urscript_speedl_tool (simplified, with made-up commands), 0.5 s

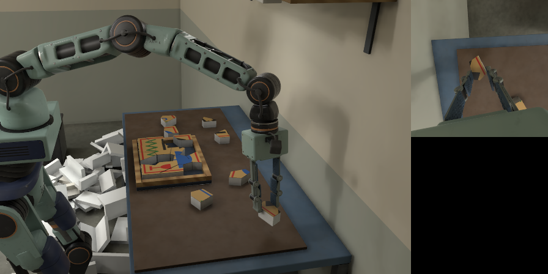R 158 579 826, 8 98 -16, -91 0 -41, 37. Base. Camera 683, 1 44 90, 100 -1 0

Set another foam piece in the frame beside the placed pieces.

speedl(in_tool([-0.243, 0.011, -0.066, 0.25, -0.01, -1.46]), a=5)
rq_move(193)
set_base([0.000, 0.000, 0.000])
